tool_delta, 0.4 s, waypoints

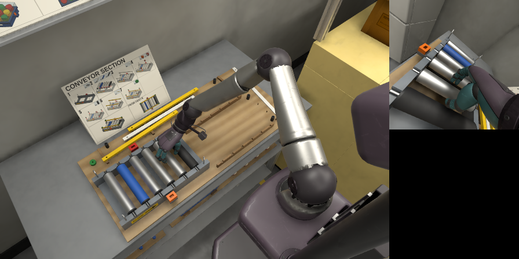R -114 1040 564, -9 99 -7, -78 -11 -61, 45, tips 15 16 125, 24 76 126, 7 77 125, -10 43 56, -22 42 51. Base. Camera 1130, -1 83 56, 100 1 0

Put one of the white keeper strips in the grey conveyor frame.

R498489440501497532489t500504499i500496500m499496500r500497510l501497508 B500500500
